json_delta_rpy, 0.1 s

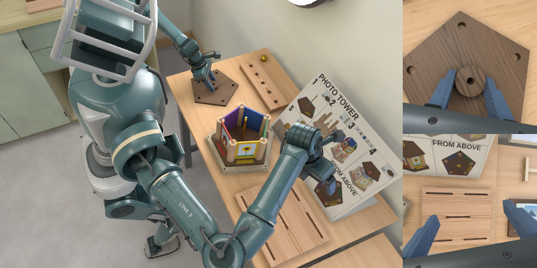R 444 -410 268, 34 -15 -93, 24 -94 24, 96. L 419 208 27, 39 -25 -89, -55 -83 -1, 42. Base. Camera 24 -649 1052, 20 52 -83, 93 -38 -1

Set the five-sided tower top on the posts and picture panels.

{"left": {"grip": 0.29}}
